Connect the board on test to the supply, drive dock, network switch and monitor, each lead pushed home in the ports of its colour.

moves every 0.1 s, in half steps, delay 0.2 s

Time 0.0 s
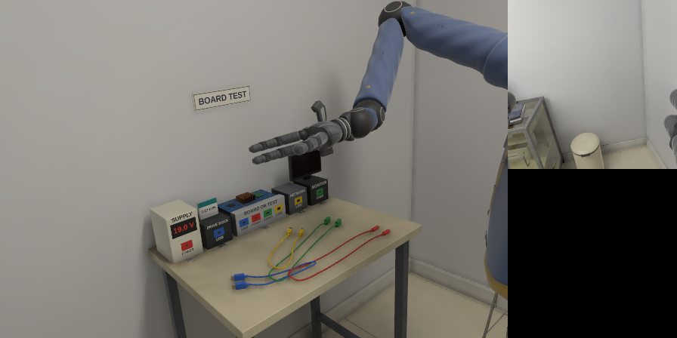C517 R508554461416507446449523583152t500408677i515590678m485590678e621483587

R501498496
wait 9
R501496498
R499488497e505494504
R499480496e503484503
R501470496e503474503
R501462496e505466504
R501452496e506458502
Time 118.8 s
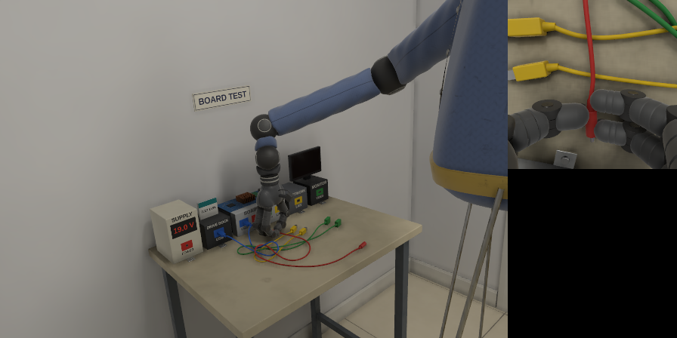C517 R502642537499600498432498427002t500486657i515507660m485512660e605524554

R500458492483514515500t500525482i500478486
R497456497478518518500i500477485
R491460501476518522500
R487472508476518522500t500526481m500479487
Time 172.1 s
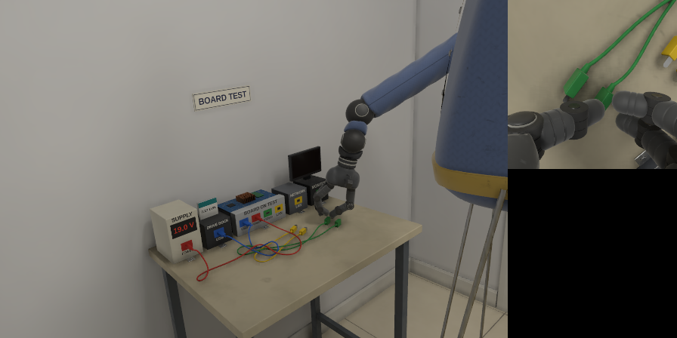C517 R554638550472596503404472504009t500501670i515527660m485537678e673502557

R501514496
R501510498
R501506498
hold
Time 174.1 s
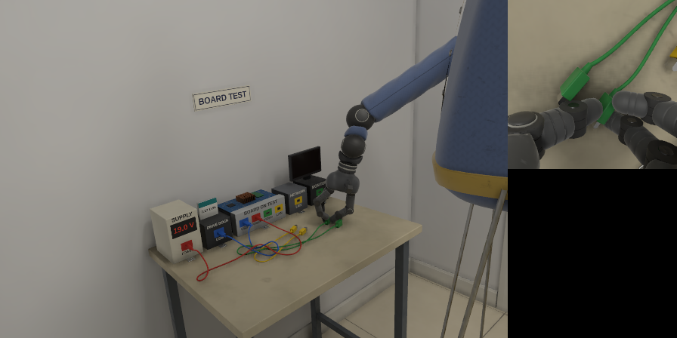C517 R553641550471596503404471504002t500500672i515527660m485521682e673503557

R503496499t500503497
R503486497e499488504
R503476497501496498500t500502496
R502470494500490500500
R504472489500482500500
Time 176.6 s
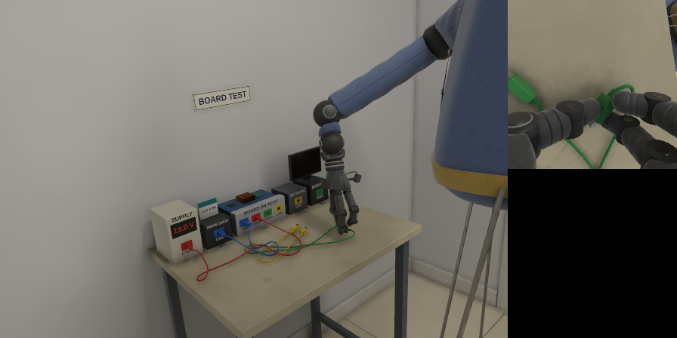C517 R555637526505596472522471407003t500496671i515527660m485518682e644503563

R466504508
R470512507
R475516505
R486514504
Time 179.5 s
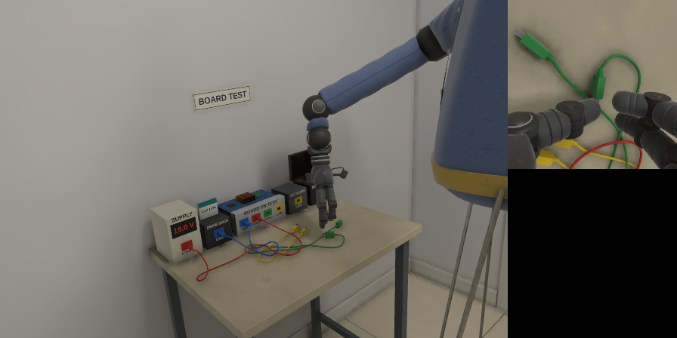C517 R543630530495596472492471405012t500497670i515527660m485536679e645502563

R486490510499566504500
R484492510501568504500
R484494510501568504500
R481496507499568504500
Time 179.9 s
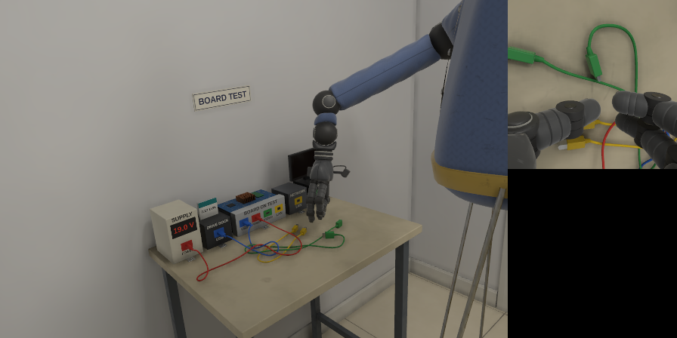C517 R539628533481595477449471419012t500497670i515527660m485536679e654502562

R481496509499566504500e527504494
R481498507501566504500e516504495
R481498507501564504500
R482498505499560502500
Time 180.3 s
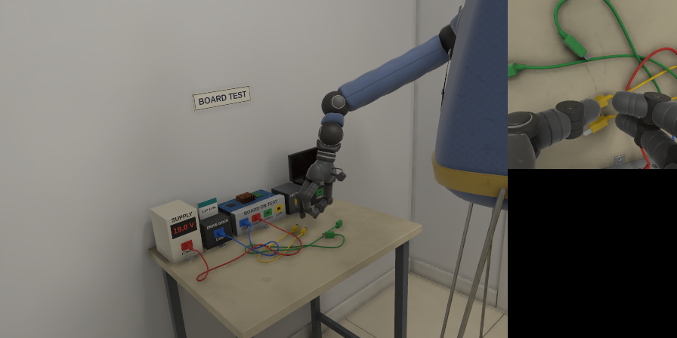C517 R535628536471595488418469452012t500497670i515527660m485536679e659503560

R484498505499554502500
R482500505501550503500
R486506504501544503500
R486508504501536503500
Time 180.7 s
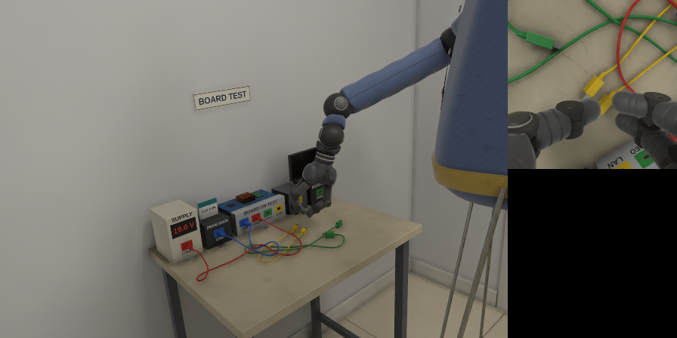C517 R531628538467594501406467489012t500497670i515527660m485536679e659507559

R491514503501526503500
R496520501500518500500
R499514497500510500500
hold
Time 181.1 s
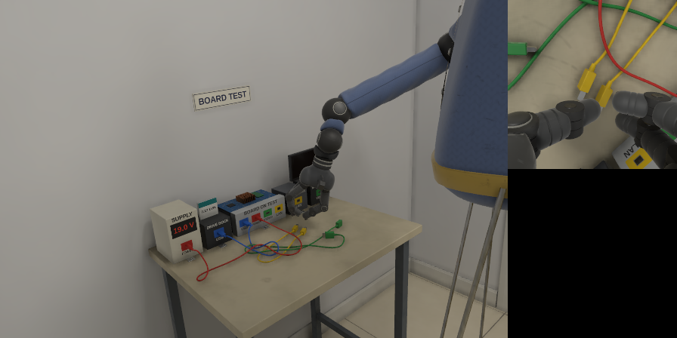C517 R529632539467594507406466509012t500497670i515527660m485536679e657511559

hold
hold
R504504489500490500500
R507512479500480500500e504496501
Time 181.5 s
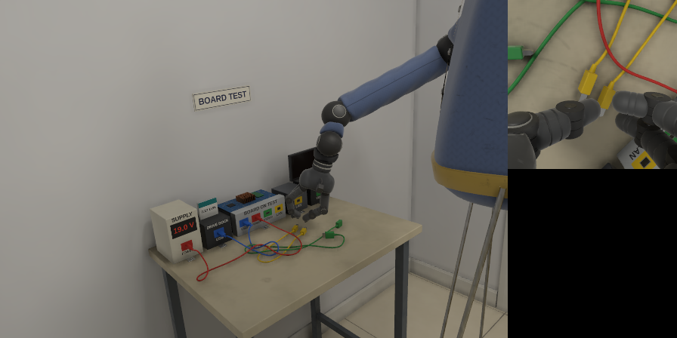C517 R529632539467594508406466510012t500497670i515527660m485536679e656511558

R508516473500474500500
R508514473500476500500
R506516481500484500500
R502516492
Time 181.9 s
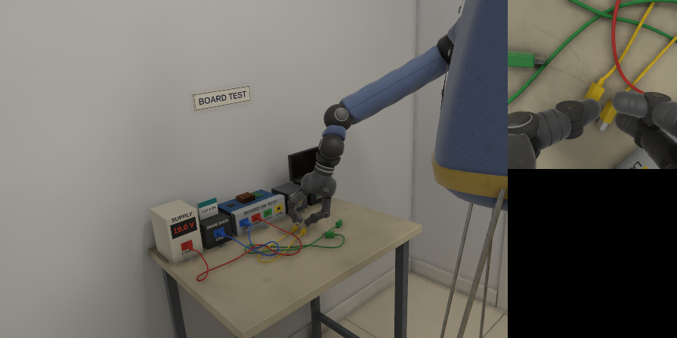C517 R530636534466594503406466495012t500497670i515527660m485536679e657511558

R501516498
R501516498
R501514498
R501512498
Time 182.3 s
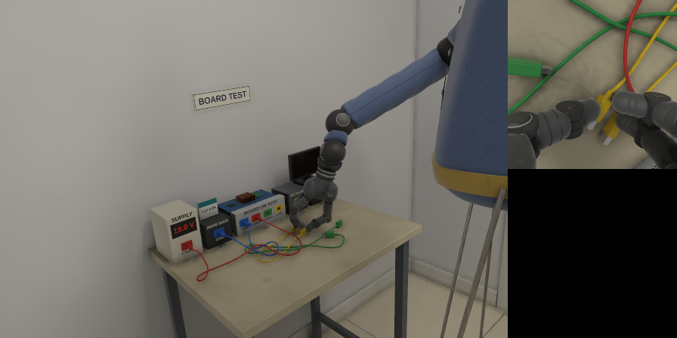C517 R530640534466594502406466493012t500497670i515527660m485536679e656513558

Rm500501500
hold
Rm500499501
Rm500498502
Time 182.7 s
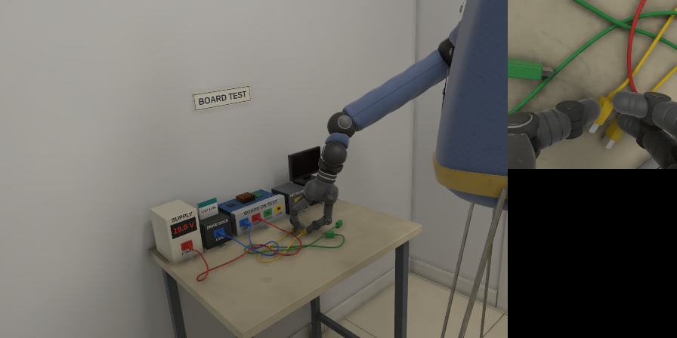C517 R530641534465594502407465493013t500497670i515527660m485538677e657513558

Rm500497503
Rm500496503
R501500498m500496503
R501496498
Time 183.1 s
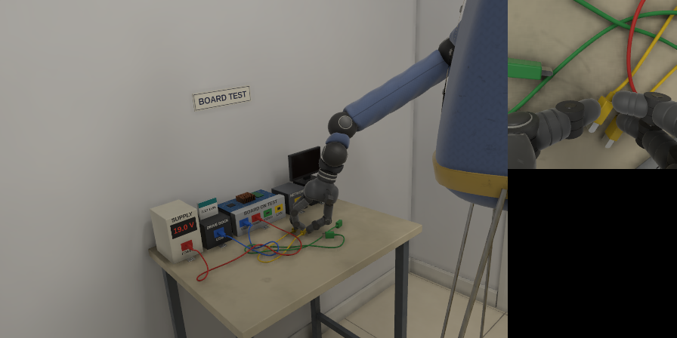C517 R530640534464593502407465493012t500497670i515527660m485536678e658513558

R501498496m500497501
R504500495m500498498
R504504495m500500496
R503506497m500502495
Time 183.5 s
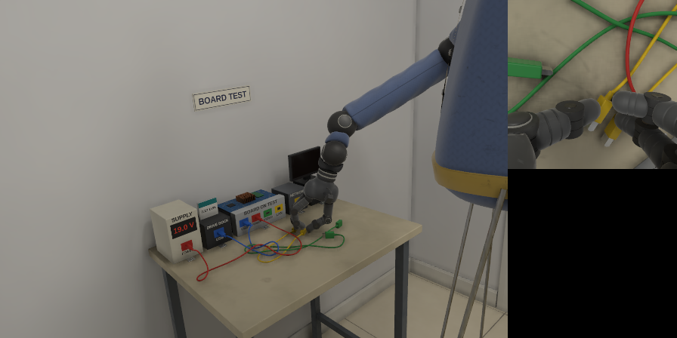C517 R531640533465594502406465493012t500497670i515527660m485535680e658513558

R501506498m500503495
R501506498m500503498
Rm500501502
Rm500500504
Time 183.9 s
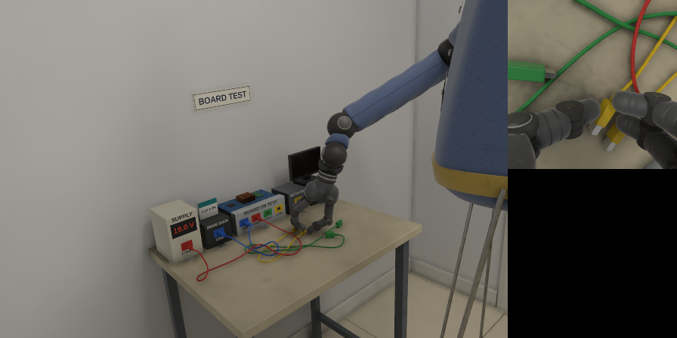C517 R531642533466594502406466493013t500497670i515527660m485537674e657514557

Rm500499503
hold
Rm500489500
Rm500482501
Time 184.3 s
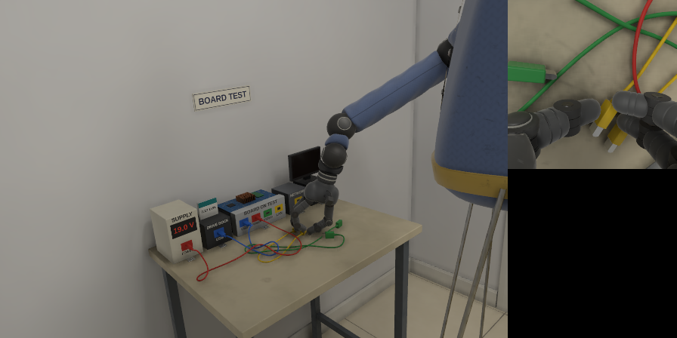C517 R531642533466594502406466493013t500496670i515527660m485537678e657514557

Rm500482500
R501498498m500488500
Rm500486498
Rm500481496
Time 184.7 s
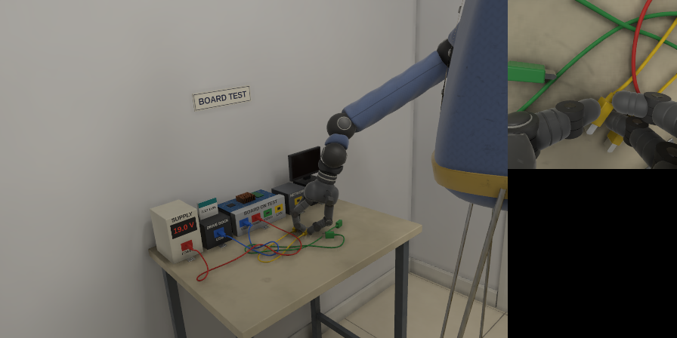C517 R531642533466594502406466493006t500496670i515527660m485523679e657514557

Rm500483496
hold
Rt500502499m500486496
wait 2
R503492499
R503482499
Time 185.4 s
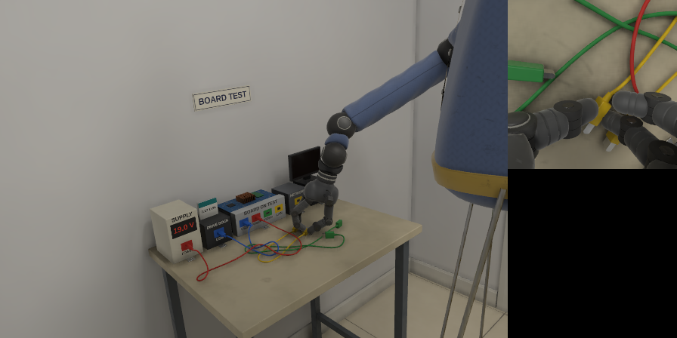C517 R531641533466594502406466493006t500494671i515527660m485519680e657514558

R504474501500496500500
R509472505500492500500
R517474514500482500500
R527478521500470500500
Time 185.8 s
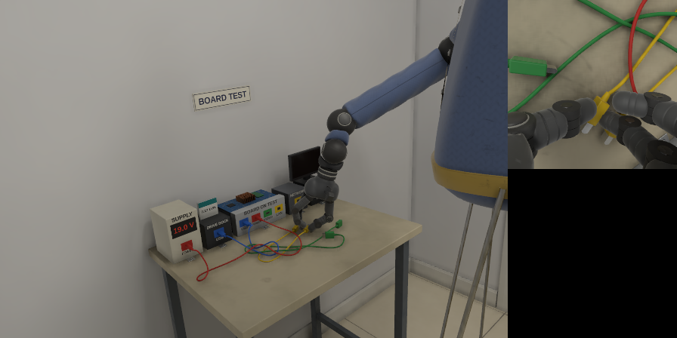C517 R532637534466594501406466490007t500493672i515527660m485518680e659511558

R537484535500456500500e528462505
R547488544500446500500
R551492552500440500500
R555496553499434497500
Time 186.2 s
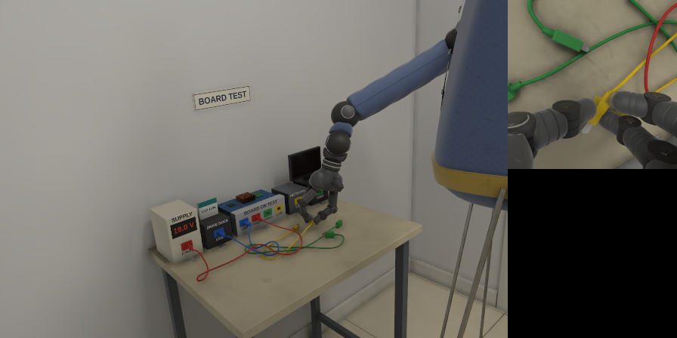C517 R539634541467594491413466463007t500493672i515527660m485518680e665504559

R552496556499432497500
R550496555500432500500
R548496555500432500500
R548496553501432498500e462488513
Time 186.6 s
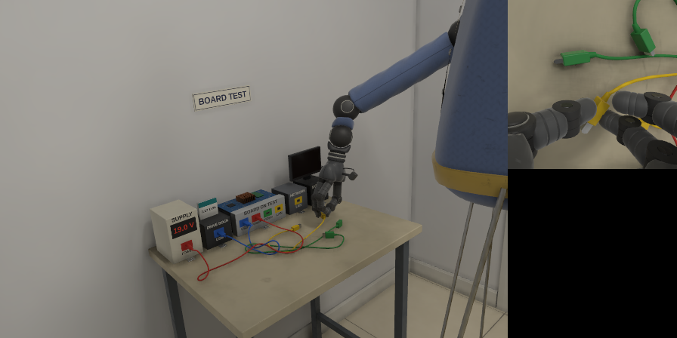C517 R550634553475594477440466427007t500493672i515527660m485518680e666499560

R543498549501436498500e453490515
R537498547501440498500e452490514
R530502539501446498500
R518504535501454498500
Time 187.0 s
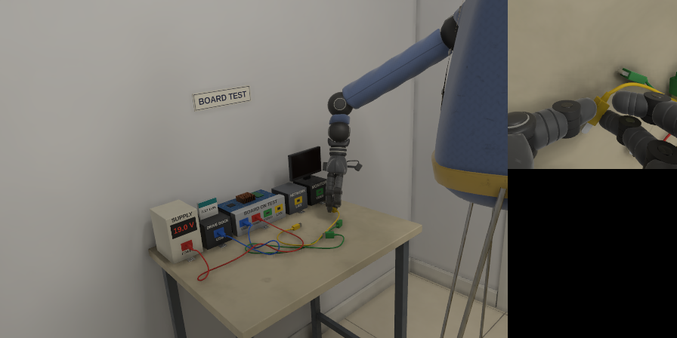C517 R561634565489594467484466407007t500493672i515527660m485518680e660496562

R504508528501468498500
R491510522501480498500
R480510517503490499500
R474508515503494499500
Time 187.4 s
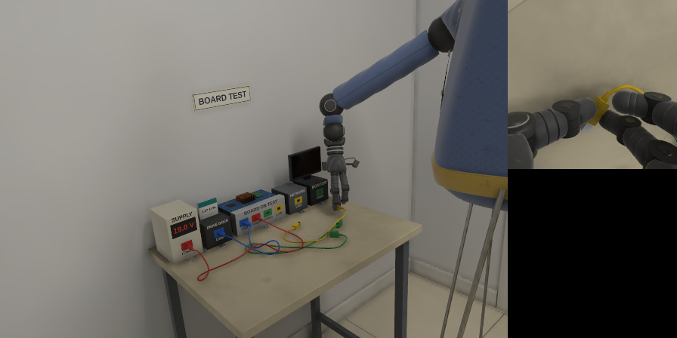C517 R561637571497594465504466406007t500493672i515527660m485518680e651497564

R476512511
R479516508
R488516505
R493508502
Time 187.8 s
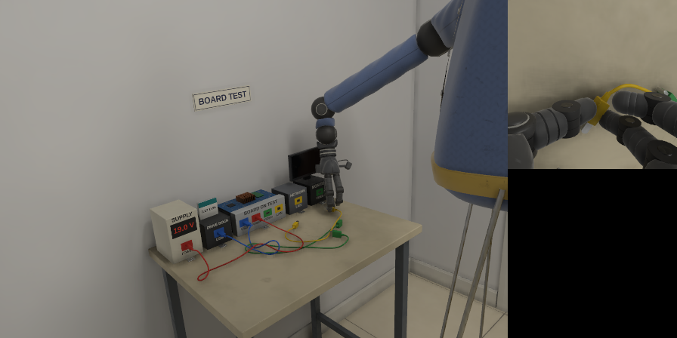C517 R557640574498594466505466406007t500493672i515527660m485518680e643500564

R496502499
hold
R501498496
hold
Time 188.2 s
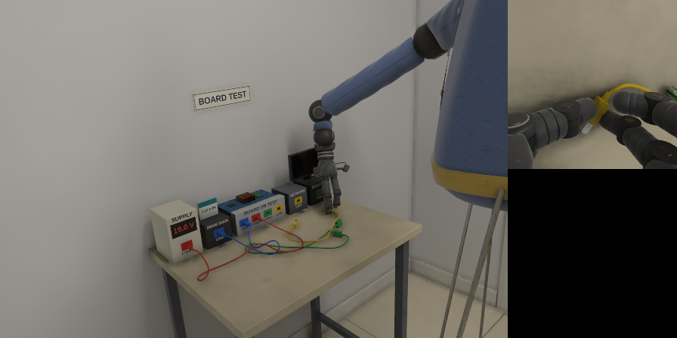C517 R556641574498594466505466406007t500493672i515527660m485518680e641501564

Rt500501500m500512500
Rt500499500m500518500
Rt500499500m500517499
Rt500499500m500516499
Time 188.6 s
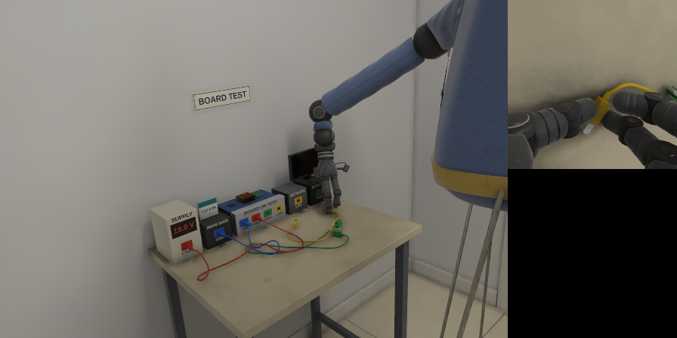C517 R556641574498594466505466406011t500494671i515527660m485527680e641501564

Rm500505500
Rm500499501
Rm500495501
hold
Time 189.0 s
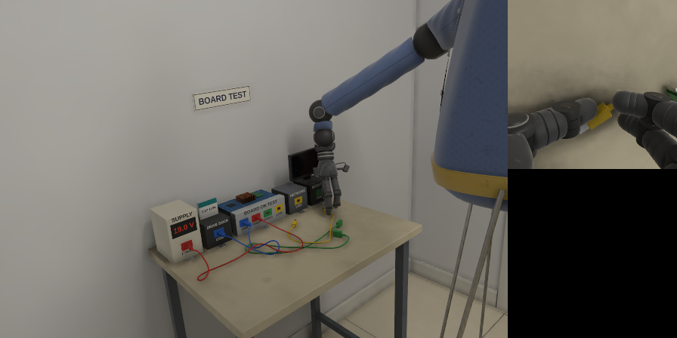C517 R556641574498594466505466406017t500493671i515527660m485538680e641501564

hold
hold
R501486498
R499476496500502500500
R499468491500506500500m500501499
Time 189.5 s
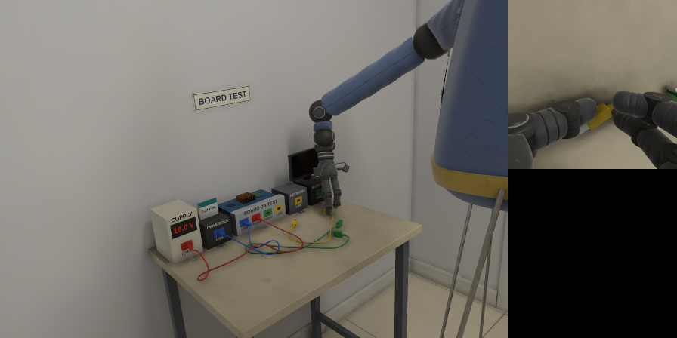C517 R556641574498594466505466406015t500493671i515527660m485534681e642500564

R495464484500512500500
R489460476500526500500m500502498
R483458467500538500500
R472462462500552500500
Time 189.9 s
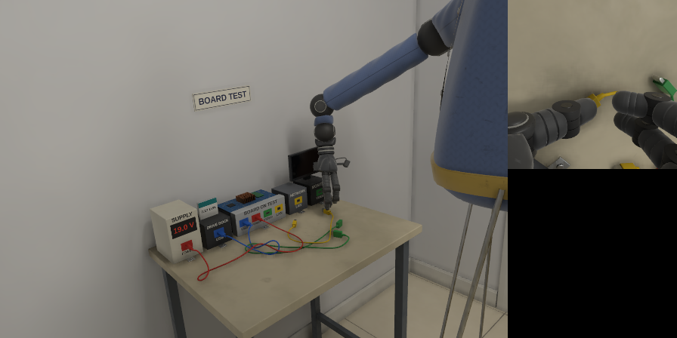C517 R554634572495594467495467406016t500493671i515527660m485535679e647498564

R460470462499562502500
R448480467499566502500e530506493
R439488474499568502500e514510494
R434494477499568502500
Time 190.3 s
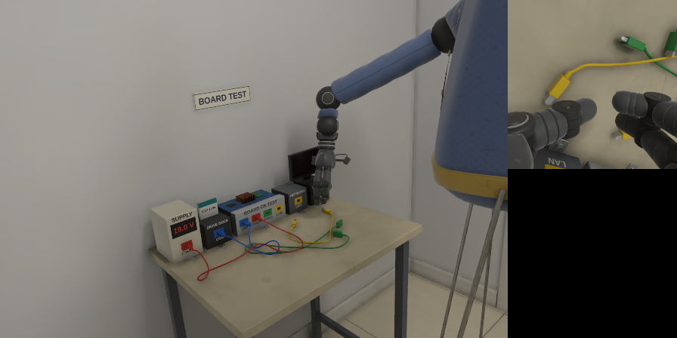C517 R546628565482594472457467416016t500493671i515527660m485536679e656498563

R436498478499568502500
R441498475501564503500
R448500473502558501500
R458504474502548501500
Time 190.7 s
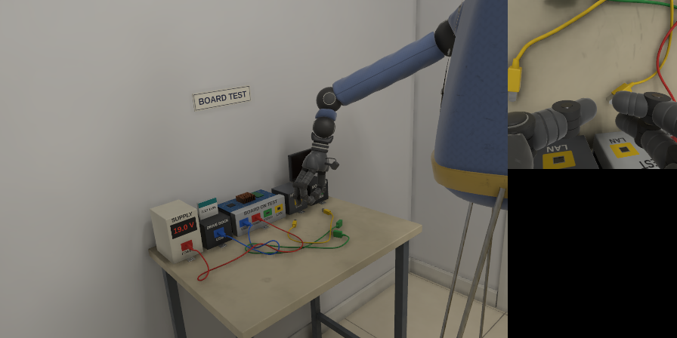C517 R533628561471594484423466445016t500493671i515527660m485536679e657501561

R465510478499540502500
R475518486499530502500
R482522490502520501500
R492514493502510501500
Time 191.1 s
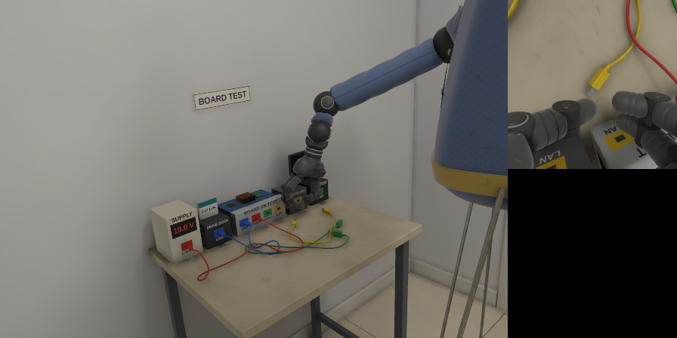C517 R525630557467594493410466471016t500493671i515527660m485536679e654506560

hold
hold
Rt500480506
Rt500469506
